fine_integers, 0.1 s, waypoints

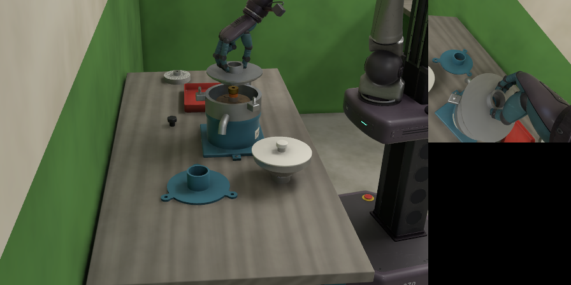R 576 66 245, 0 0 -100, 99 10 0, 39, tips 15 19 124, 24 73 125, 6 74 125, -10 43 56, -22 42 51. Base. Camera 996 1455 784, -22 -85 -48, -97 25 0
57596,6632,24494,21017,23336,-83,3945,1472,1910,12433,2403,7322,12524,642,7387,12499,-1010,4297,5594,-2207,4223,5094,0,0,0

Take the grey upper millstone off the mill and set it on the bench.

57850,11904,25619,21123,23248,-77,2483,1847,5802,11010,2192,5171,11934,583,5398,11791,-1022,4322,5584,-2171,4223,5083,26,-9,1
